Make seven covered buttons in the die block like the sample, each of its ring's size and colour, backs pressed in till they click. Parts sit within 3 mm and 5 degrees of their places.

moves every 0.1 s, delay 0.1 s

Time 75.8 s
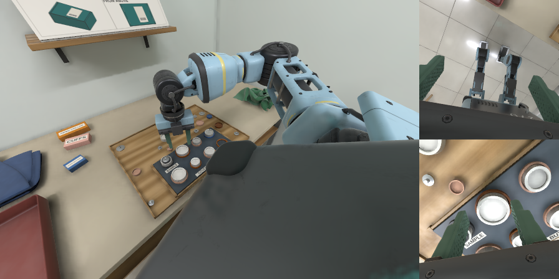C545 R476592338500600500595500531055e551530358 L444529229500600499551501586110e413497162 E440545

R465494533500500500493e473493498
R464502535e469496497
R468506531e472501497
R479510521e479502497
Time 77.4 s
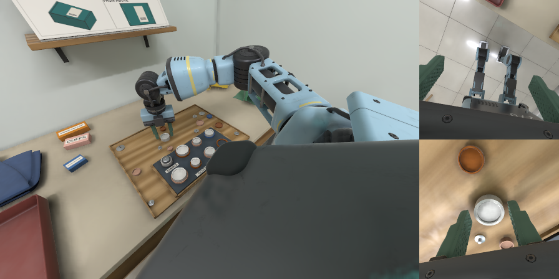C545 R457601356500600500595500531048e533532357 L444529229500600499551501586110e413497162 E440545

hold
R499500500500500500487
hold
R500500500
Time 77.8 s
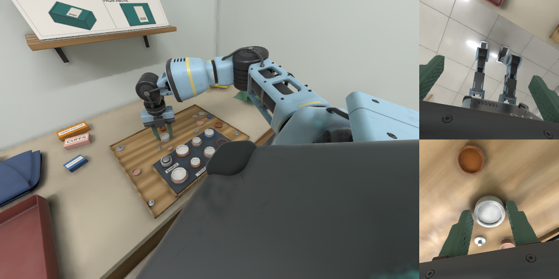C545 R457602356500600500595500531038e533533357 L444529229500600499551501586110e413497162 E440545

R500499500500500500496
hold
R500493500
R502485500
R508474499
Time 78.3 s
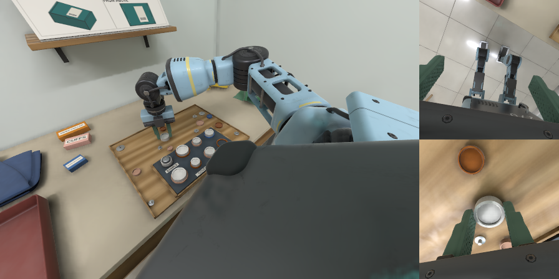C545 R457601356500600500595500531037e533532357 L444529229500600499551501586110e413497162 E440545

R517468497e518485501
R531475494
R545488492
R552497492
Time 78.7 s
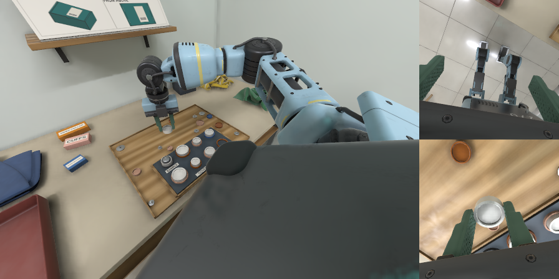C545 R465589355500600501595500531037e542528358 L444529229500600499551501586110e414497162 E440545

R553500491
R553501491
R552501491
R552501491
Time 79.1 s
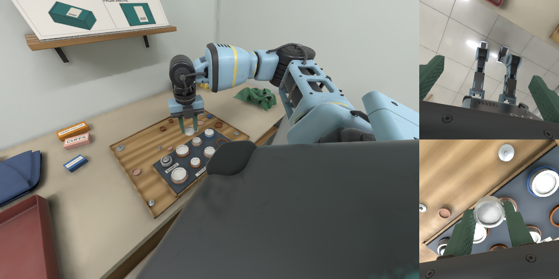C545 R488588351500600500595500531037e565532357 L444529229500600499551501586110e413497162 E440545

R552502491
R548504492
R542508493
R526511496
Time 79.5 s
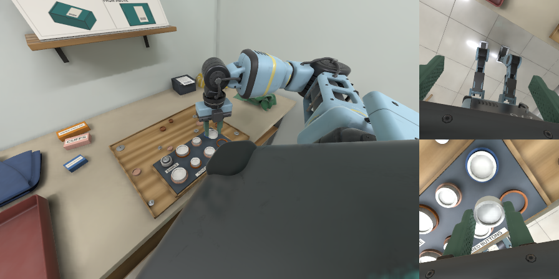C545 R510589347500600500595500531037e587539350 L444529229500600499551501586110e413497162 E440545

R511512498
R503508500
R500503500
hold
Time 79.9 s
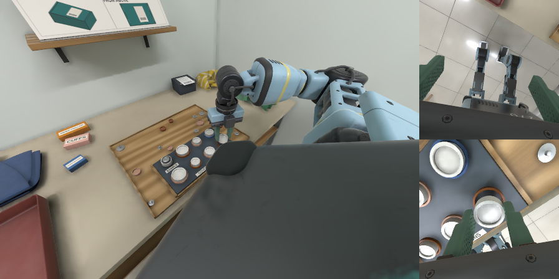C545 R517593346500600500595500531037e594542345 L444529229500600499551501586110e413497162 E440545

hold
R499504500
R499509501
R500510501
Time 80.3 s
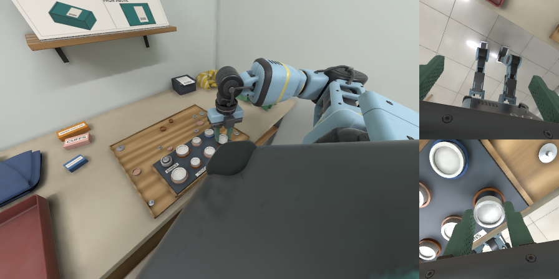C545 R517594346500600500595500531037e594542346 L444529229500600499551501586110e413497162 E440545

R500509500
R500507500
R500504500
R500502500
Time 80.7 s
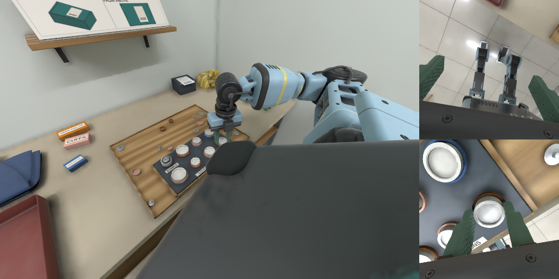C545 R517598346500600500595500531037e594542346 L444529229500600499551501586110e413497162 E440545

R500501500500500500510
R500500500500500500509
hold
hold
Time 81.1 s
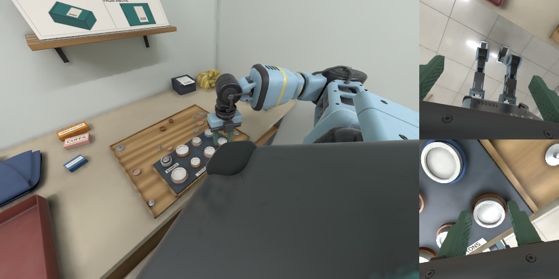C545 R517599346500600500595500531046e594542346 L444529229500600499551501586110e413497162 E440545

R500499500
R500495500e500503499
R500489501e500504499
R500481506500503500500
R499476514500507500500
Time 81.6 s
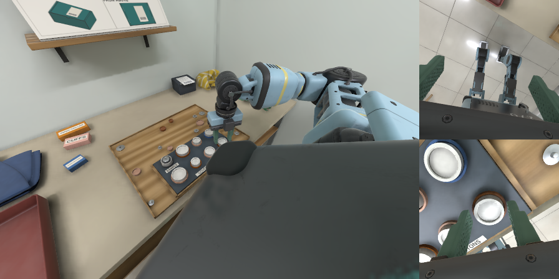C545 R517596346500600500595500531046e594543345 L444529229500600499551501586110e413497162 E440545

R498482527500511500500
R498490539500514500503
R498497545500515500500
R497501544500516500500
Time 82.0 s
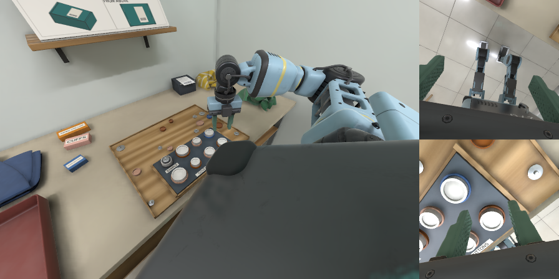C545 R516589358500600500599500515049e593542347 L444529229500600499551501586110e413497162 E440545

R497504540500516500500
R498507533500515500500
R499509520501512500500
R500510509501509500500
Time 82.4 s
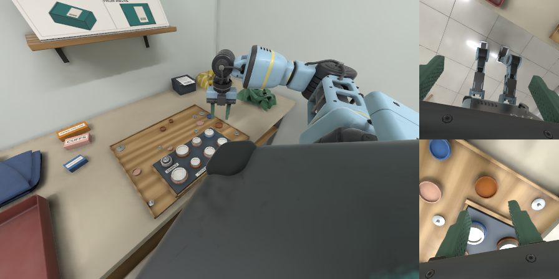C545 R515590375500600499600500491049e588540349 L444529229500600499551501586110e413497162 E440545

R500506503
hold
R500500500500500500500
hold
R500501500
R500506499
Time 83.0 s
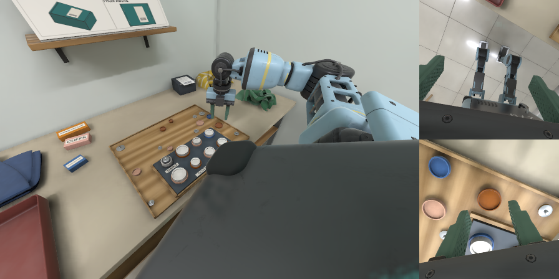C545 R515593378500600500599500483049e588540349 L444529229500600499551501586110e413497162 E440545

R500512499
R500518500
R500521501
R499517500
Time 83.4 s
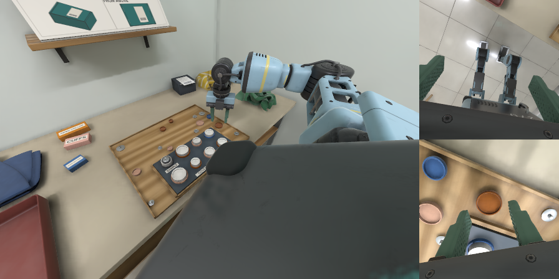C545 R516598377500600500599500483049e588540349 L444529229500600499551501586110e413497162 E440545

R499511500
hold
R500501500
R500500500500500500486
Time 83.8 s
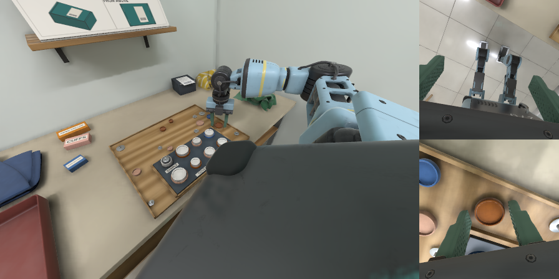C545 R515603377500600500599500484049e587540350 L444529229500600499551501586110e413497162 E440545

hold
hold
R500500500500500500497
R500499500
R500494500
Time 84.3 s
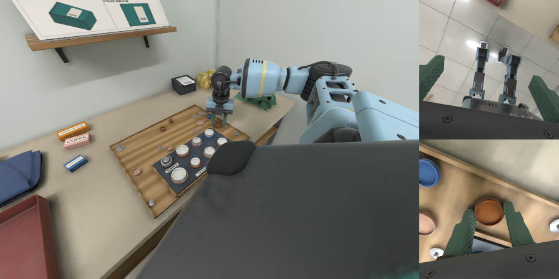C545 R515603377500600500599500483037e587540350 L444529229500600499551501586110e413497162 E440545

R500486499
R498475496500498500500
R494468492500495500500
R483473481500492500500
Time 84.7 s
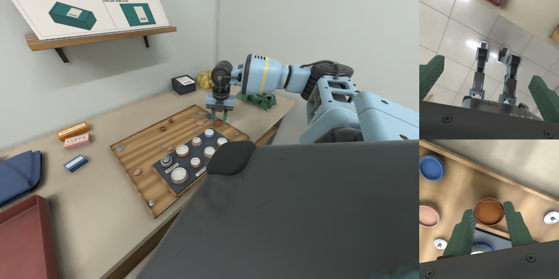C545 R515597377500600500599500485037e587540349 L444529229500600499551501586110e413497162 E440545

R474484470500490500500
R470492465500489500500
R468498463500489500500e475490510 Le500500499
R467500463500489500500e471488510
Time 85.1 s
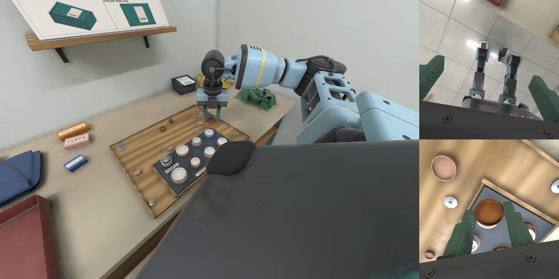C545 R505589365500600500600500499037e581537352 L444529229500600499551501586110e413497162 E440545

R468499463500489500500e469488509
R468501462499489500500e467488508
R468501463500489500500
R471503466500489500500
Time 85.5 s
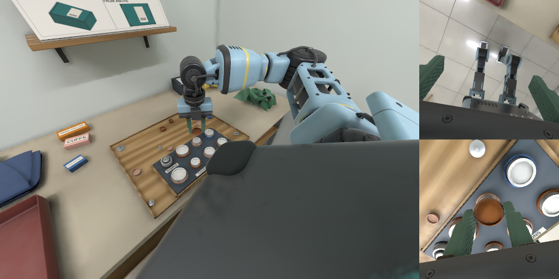C545 R490589348500600500599500516037e567532357 L444529229500600499551501586110e413496162 E440545

R475506471499490500500
R483508481499492500500
R492509491500493500500
R498506497
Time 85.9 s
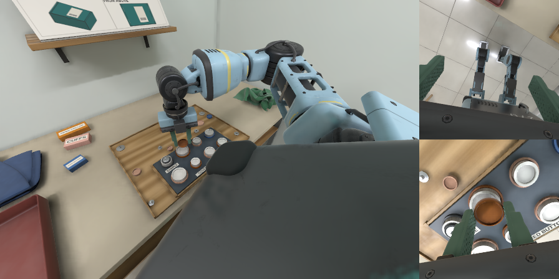C545 R479591336501600500595499531037e553529358 L444529229500600499551501586110e414496162 E440545

hold
R500500500
hold
R500501501
R500504501
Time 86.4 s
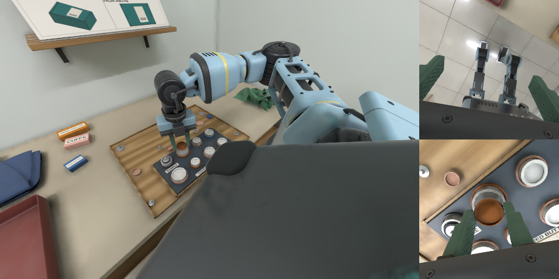C545 R479593335500600500594500534037e552530358 L444529229500600499551501586110e413497162 E440545

R499508500
R499509500
R500508500
R500506500
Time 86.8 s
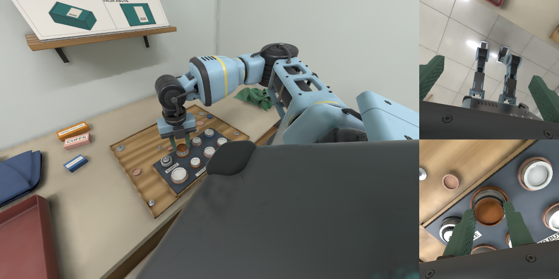C545 R479596335500600500594500534037e552531358 L444529229500600499551501586110e413497162 E440545

R500504500
hold
R500500500500500500509
hold
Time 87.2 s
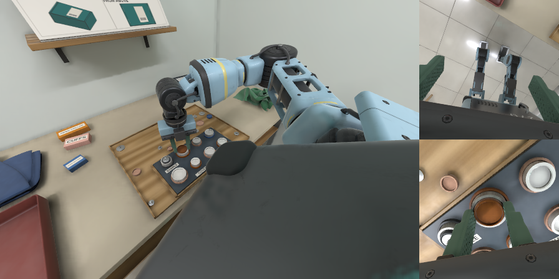C545 R479597335500600500594500534038e551531358 L444529229500600499551501586110e413497162 E440545

hold
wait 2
R500497500
R500492500
R497485501500497500500
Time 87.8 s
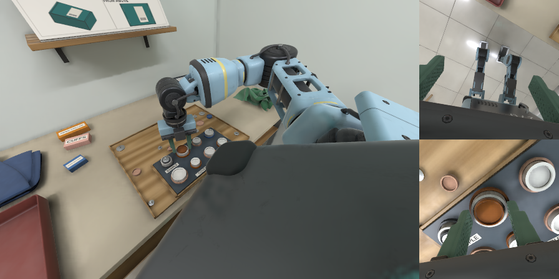C545 R479597335500600500594500534046e551531358 L444529229500600499551501586110e413496162 E440545

R491481504500493500500
R481484508500489500500e485490499
R472491512500485500487e476490498
R472500512500484500500
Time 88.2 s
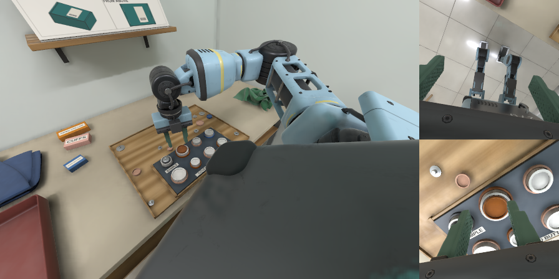C545 R474590337500600500590500543046e548529358 L444529229500600499551501586110e413497162 E440545

R479508509500485500500
R489509506500488501500
R496508502500492501500
R499505500500496500500
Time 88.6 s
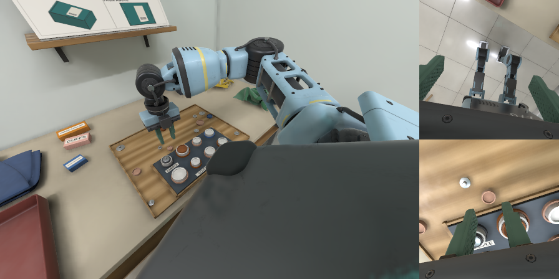C545 R465591341500600500578500562033e540528358 L444529229500600499551501586110e414496162 E440545

R500502500
hold
hold
R500506500
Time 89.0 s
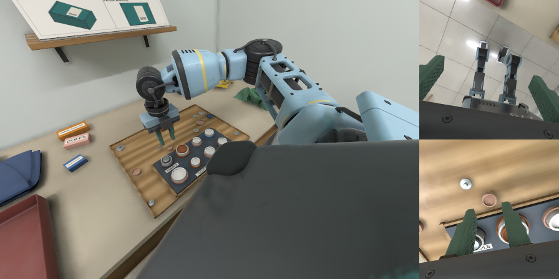C545 R465593341501600500576500565033e540528358 L444529229500600499551501586110e414496162 E440545

R500512500
R500518500
R500521500
R500518500
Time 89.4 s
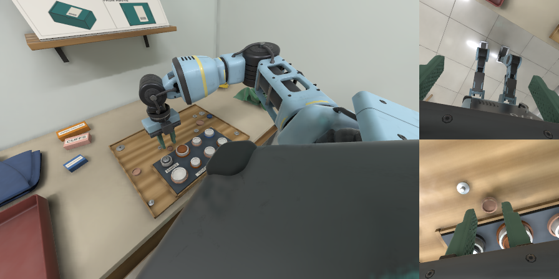C545 R465599341501600500576500565033e539530358 L444529229500600499551501586110e414496162 E440545

R500511500
R500505500
hold
hold
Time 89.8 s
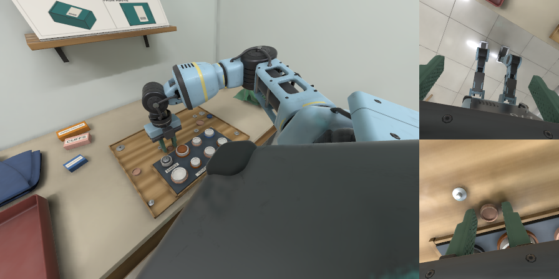C545 R465603341500600500576500565033e539533358 L444529229500600499551501586110e414496162 E440545

R500500500500500500487
hold
hold
hold
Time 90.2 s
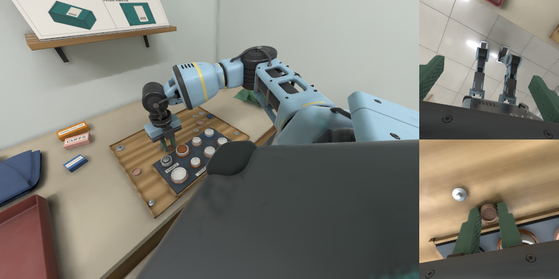C545 R465603341500600500576500565023e539533358 L444529229500600499551501586110e414496162 E440545

R500498500
R500493500500500500497
R501485500500500500497
R507473501e511489500
R515464503e518486500
